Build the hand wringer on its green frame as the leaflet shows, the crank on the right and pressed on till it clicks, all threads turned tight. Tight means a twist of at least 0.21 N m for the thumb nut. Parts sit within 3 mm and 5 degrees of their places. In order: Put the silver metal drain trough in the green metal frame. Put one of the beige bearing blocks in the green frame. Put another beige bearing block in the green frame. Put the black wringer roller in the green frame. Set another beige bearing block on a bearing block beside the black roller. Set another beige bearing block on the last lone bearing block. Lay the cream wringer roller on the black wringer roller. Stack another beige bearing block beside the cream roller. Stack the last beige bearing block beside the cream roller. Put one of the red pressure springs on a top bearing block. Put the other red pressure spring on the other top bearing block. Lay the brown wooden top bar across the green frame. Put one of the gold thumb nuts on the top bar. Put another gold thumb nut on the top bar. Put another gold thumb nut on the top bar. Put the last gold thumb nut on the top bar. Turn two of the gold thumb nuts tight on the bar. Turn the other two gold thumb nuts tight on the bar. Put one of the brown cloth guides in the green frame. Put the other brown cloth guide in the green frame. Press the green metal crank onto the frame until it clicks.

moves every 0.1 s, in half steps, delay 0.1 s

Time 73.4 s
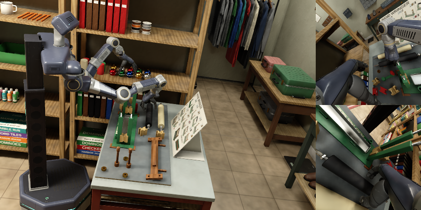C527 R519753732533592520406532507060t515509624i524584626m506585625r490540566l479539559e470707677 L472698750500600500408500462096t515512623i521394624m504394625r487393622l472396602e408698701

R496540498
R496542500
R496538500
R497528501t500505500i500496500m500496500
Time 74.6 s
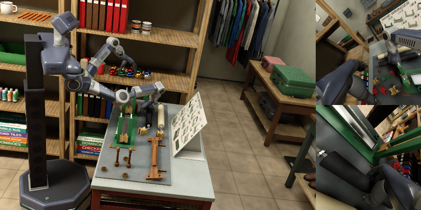C527 R519765731533592520406532508038t514521624i524573625m506575625r490540563l479539557e468711678 L472698750500600500408500462096t515512623i521394624m504394625r487393622l472396602e408698701

R496476500r500500497l501501497
R496452500r500500497
R496428503i498474492m500474490r500500497l500500498
R495414502t503545480i498473492r500501497l500500498
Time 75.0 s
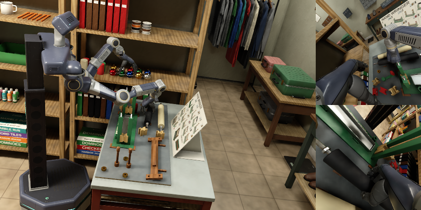C527 R519757731533592519406532508038t517521624i523574626m505575625r490540560l479540554e469709677 L472698750500600500408500462096t515512623i521394624m504394625r487393622l472396602e408698701

R493400501e516452504
R494390499e515444505
R494380495i497474492m499475490r499501498l500501498e513438506
R490378488e512436504
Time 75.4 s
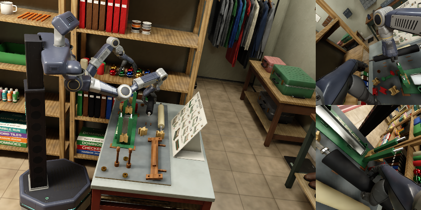C527 R519731731533592520406532508038t517521624i524574626m506574625r490541557l479541552e472698677 L472698750500600500408500462096t515512623i521394624m504394625r487393622l472396602e408697701

R484392470e513442469
R475412447t502545480r500502499l500501499e519440427
R465440418e514454388
R456464395500500500500e500476366
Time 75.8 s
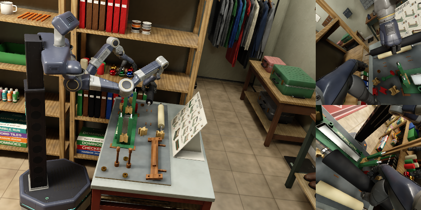C527 R514715720533592519406533508038t516521624i524574626m506575625r490543556l478542551e475687661 L472698751500600500408500462096t515512623i521394624m504394625r487393622l472396602e408697701

R450482385e489480362
R448486385e471468362 Le502500501
R443486391e460458375
R437486403e447452386
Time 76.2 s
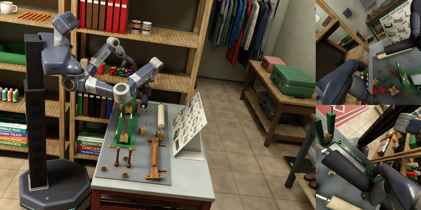C527 R504712694534592519406533508038t516521624i524574626m506575625r490543556l478542551e469681630 L472698750500600500408500462096t515512623i521394624m504394625r487393622l472396602e408697701

R425484431e444446407
R412480460e448458429
R418486481e464482455
R437494493e479502474
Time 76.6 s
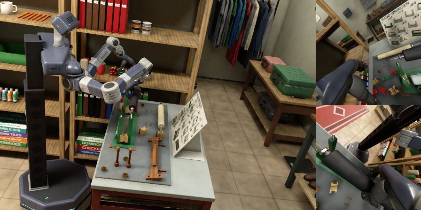C527 R485710683534592519406533508038t516521624i524574626m506575625r490543556l478542551e458672613 L472698750500600500408500462096t515512623i521394624m504394625r487393622l472396602e408697701

R462506499e489508486
R482518500e493502492
R493516501e496498496
R495502502e498496499
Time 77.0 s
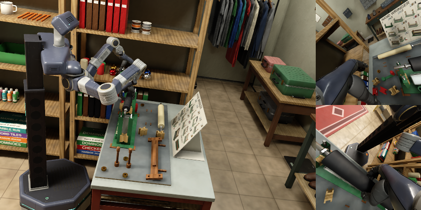C527 R482714683533592519406532508038t516521624i524574626m506575625r490543556l478542551e456673611 L472698750499600500408500462096t515512623i521394624m504394625r487393622l472396602e408697701

Rt502545480m500475490e501496503
hold
hold
hold
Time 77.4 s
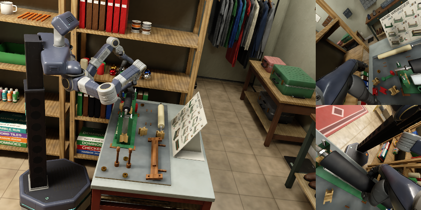C527 R482714683533592519406532508038t514521624i524573626m507575625r490543556l478542551e455673611 L472698750500600500408500462096t515512623i521394624m504394625r487393622l472396602e408697701

hold
R497512501500498500500
R497532501
R496544500500498500500e500522496
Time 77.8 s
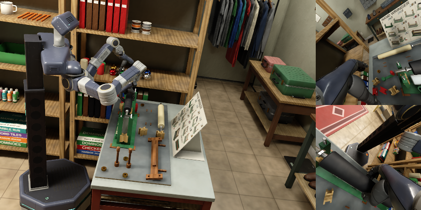C527 R482719683532592520405532507038t514521624i524573626m507575625r490543556l478542551e456676610 L472698750500600500408500462096t515512623i521394624m504394625r487393622l472396602e408697701

R496550500e501524498
R496564500e501534498
R496576500e498540495
R496578500e497542496 Le500498500
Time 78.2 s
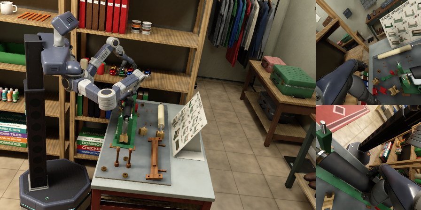C527 R482736683532592520405532506038t514521624i524573626m507575625r490543556l478542551e455683609 L472698750500600500408500462096t515512623i521394624m504394625r487393622l472396602e408697701

R495572502e498540499
R496556500e499532502
R496538500t505545480e499522502
R496526500e498514499
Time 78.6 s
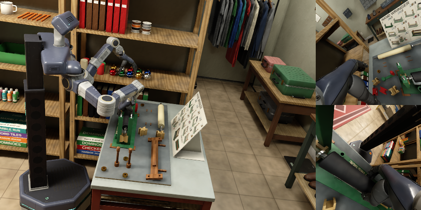C527 R482749683532592520405532506038t514521624i524573626m507575625r490543556l478542551e455691609 L472698750500600500408500462096t515512623i521394624m504394625r487393622l472396602e408697701

R496516500e501508503
R496504500e501506503
Re500502500
hold
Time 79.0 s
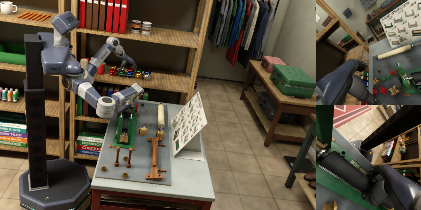C527 R482751683533592520405532507038t515521624i524573626m507575625r490543556l478542551e455692609 L472698750500600500408500462096t515512623i521394624m504394625r487393622l472396602e408697701

hold
R496500503t503536487i497481495m499481493
Rt501513498i499493499m500493499
Rt500499500i500501500m500501500
Rt500498500i501502500m500502500
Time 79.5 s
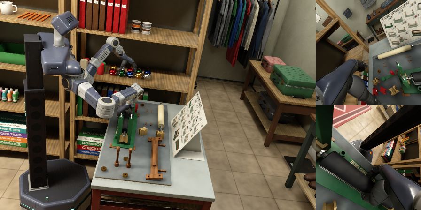C527 R482751683533592520405532506042t515518625i524574626m507576625r490543556l478542551e455692609 L472698750500600500408500462096t515512623i521394624m504394625r487393622l472396602e408697701

Rt500498499i500504500m500504500
Rt500497499i500504500m500504500
Rt500489500i500510500m500510500r500498504l500499504
Rt500491500i500506500m500507500r500499504l500499503
